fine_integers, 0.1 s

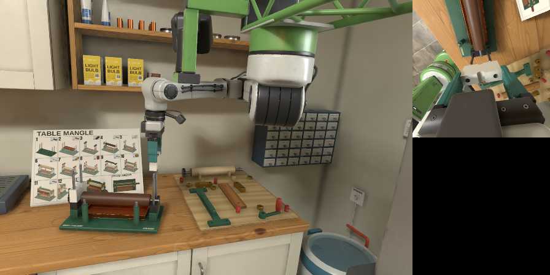R 657 251 1147, 0 0 -100, 98 -22 0, 79. Base. Camera -210 300 1423, 94 -25 -23, -24 -97 6
65720,25112,114681,-24524,-19628,-46,7922,0,0,0

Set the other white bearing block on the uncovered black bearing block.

65558,24998,113445,-24520,-19624,-13,6900,1,-6,-4
